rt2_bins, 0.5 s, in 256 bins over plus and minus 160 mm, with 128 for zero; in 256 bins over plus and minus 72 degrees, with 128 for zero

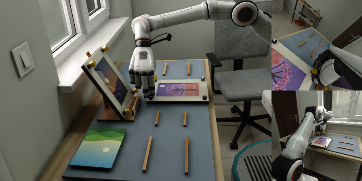R 728 64 70, 2 -2 -100, 3 100 -2, 26, tips 21 43 177, 34 90 178, 9 90 178, -14 57 94, -30 55 84. Base. Camera 648 1109 632, 12 -88 -47, -99 -8 -10

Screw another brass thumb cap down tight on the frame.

0 128 128 128 128 128 136 253 128 129 127 128 121 128 128 123 128 128 128 128 128 128 128 128 128 128
